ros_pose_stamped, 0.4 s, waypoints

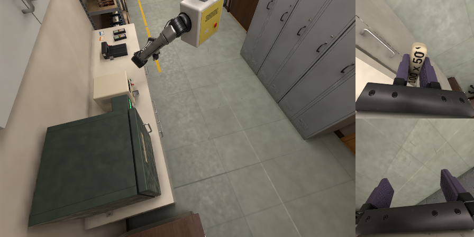R 465 -473 233, 0 1 -100, 27 -96 -1, 94. L 372 221 140, 0 0 -100, -99 -14 0, 23. Base. Camera -699 1027 1161, 35 -35 -87, -75 -66 -4
right_pose: {position: {x: 0.4647, y: -0.4735, z: 0.2330}, orientation: {x: -0.991, y: -0.136, z: 0.002, w: 0.005}}
right_gripper: {position: 0.0940}
left_pose: {position: {x: 0.3725, y: 0.2207, z: 0.1399}, orientation: {x: 0.755, y: -0.655, z: -0.002, w: 0.001}}
left_gripper: {position: 0.0228}
base: {forward: 0.0000, left: 0.0000, turn_left: 0.000}

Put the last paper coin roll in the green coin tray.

right_pose: {position: {x: 0.4649, y: -0.4735, z: 0.2331}, orientation: {x: -0.991, y: -0.136, z: 0.002, w: 0.005}}
left_pose: {position: {x: 0.4173, y: 0.3580, z: 0.1553}, orientation: {x: 0.741, y: -0.672, z: -0.003, w: 0.002}}
left_gripper: {position: 0.0002}
